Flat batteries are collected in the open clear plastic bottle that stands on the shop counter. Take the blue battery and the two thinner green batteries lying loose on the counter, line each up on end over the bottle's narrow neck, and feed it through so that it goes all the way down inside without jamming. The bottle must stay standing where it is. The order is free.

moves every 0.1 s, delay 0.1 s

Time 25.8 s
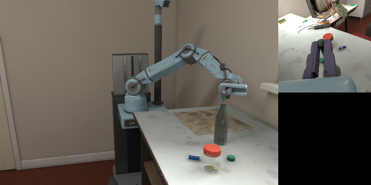C515 R579559466450500413413501550009e573531580

R500501500
hold
hold
R500503501499500501500
R500506501
R501508501499500501500
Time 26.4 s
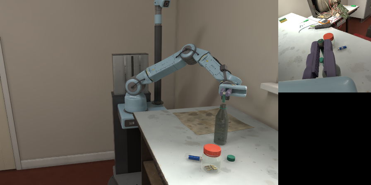C515 R579560466451499413413500549009e574533580

R500508500
R500510500
R500512500
R500511500
R500509500
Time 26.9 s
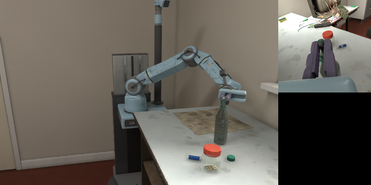C515 R580566466451498413413500549009e576536579

R500507500
R500505500500500500510
R500502500500500500506
hold
hold
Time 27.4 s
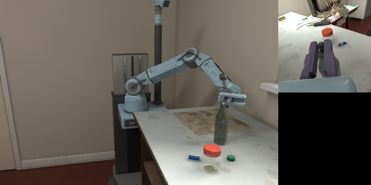C515 R580568466451498413413500549015e576537579

hold
hold
hold
hold
R500495501500501499500
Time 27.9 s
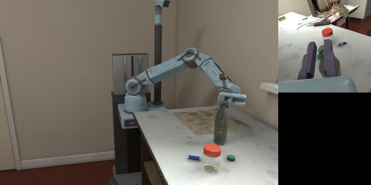C515 R580568466451498413413500549015e576537579

R500490501501501498500
R500490502502503494500
R500492503504505490500
R499493503505506487500
R498495504506507486503
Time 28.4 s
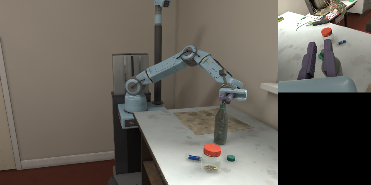C515 R580564467446507416416507554015e572532578

R497497503506508485500
R496499502506508485505
R495499501506508485500
R494501501506508485500
R493502500506507485500
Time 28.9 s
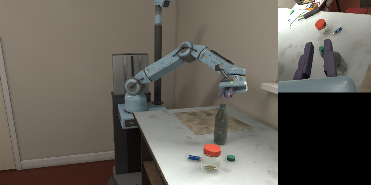C515 R577563468440532427430523567020e566527572

R492503499506507485503
R490504497506508485500
R490504496506508485500
R489505495506508484500
R487506494506508484500
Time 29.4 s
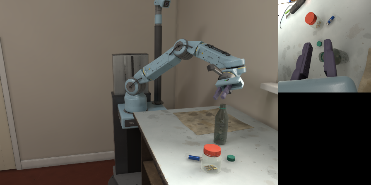C515 R573565467444557440448533579023e558523565

R487506493506507485500
R486507493506507485503
R485508492507508485500
R484509490507508485500
R484509489506508484500
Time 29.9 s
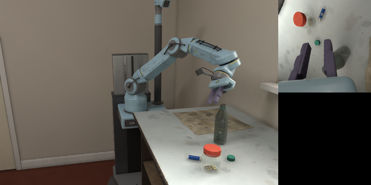C515 R565569463455577455471535589026e549521556

R483509489505507484500
R482510488506507485500
R481511488506508485500
R481513487506508485500
R481512486506508484500
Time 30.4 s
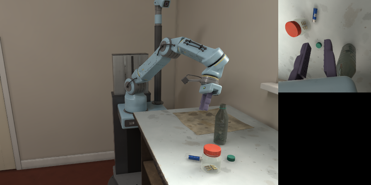C515 R555574457475592469494530595026e536521546

R481513485506508484500
R480514485506507485500
R480515485506507485500
R481517485506508485500
R482518486506508485500
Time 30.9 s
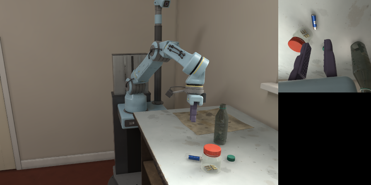C515 R545582449499598482515518597026e522526534

R484519487506507485500
R487519489505507486500
R491518492504506488500
R496514496503505490500
R498510498502503494500
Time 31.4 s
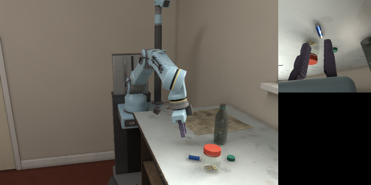C515 R538592443522597490530503595026e511533527

R500506500502501497500
hold
hold
R500499500
R501501499
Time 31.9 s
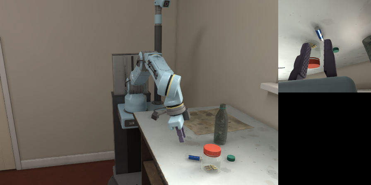C515 R537594443526596492531500595026e510534526

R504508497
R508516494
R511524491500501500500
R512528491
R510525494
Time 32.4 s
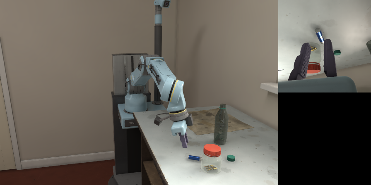C515 R541602440526596492532500595026e513543522

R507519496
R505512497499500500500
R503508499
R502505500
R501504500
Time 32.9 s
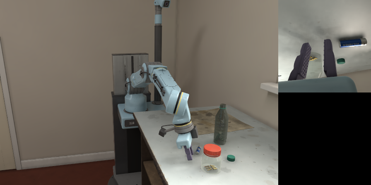C515 R544610438526596491532500595026e515547521

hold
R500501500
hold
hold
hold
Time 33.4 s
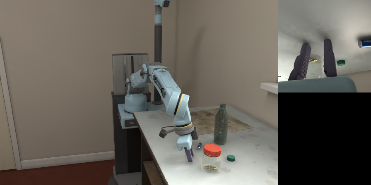C515 R545611438526596491532500595026e515548520

R499494499500498500500
R498487499500495501500
R496484498499490502500
R494484498498486503500
R493485498499484503500
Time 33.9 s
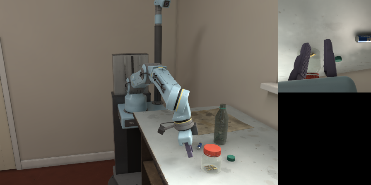C515 R543605437524597493518502598026e514549520

R492484498499483503500
R492486499499482503500
R493488500498482503500
R495491501499485503500
R496492501499487503500
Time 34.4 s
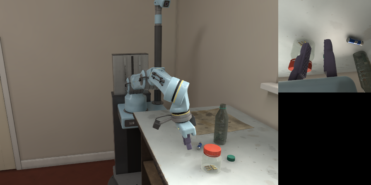C515 R539597437520598498486505599026e513557517

R497493502499487502500e501526494
R498492504499485502500e501514498
R497494505499484503500e502496501
R499491507499483504500e503486505
R500492506499482504500e504493504
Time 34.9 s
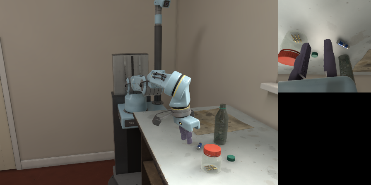C515 R538593439514599501458505591026e514560516

R502493506499482503500e503484506
R503495508499482503500e502470511
R506494511498482504500e503465513
R508496512498482504500
R511499514498481503500
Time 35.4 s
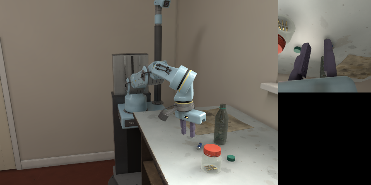C515 R540590444506600501429503570026e516547521

R512500515498482503500
R515502515499484503500
R516505513499486503500
R514506511499490502500
R511505509499493501500
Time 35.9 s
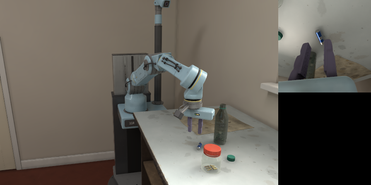C515 R548592451501600500412501548026e519536527

R506503504500497501500
R502501501
R500500500500500500500
hold
hold
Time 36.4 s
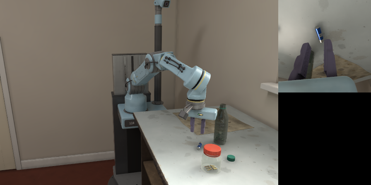C515 R550593452500600500411500545026e520535528

R503509501
R506519503
R507528504
R506532504500499500500
R505528502
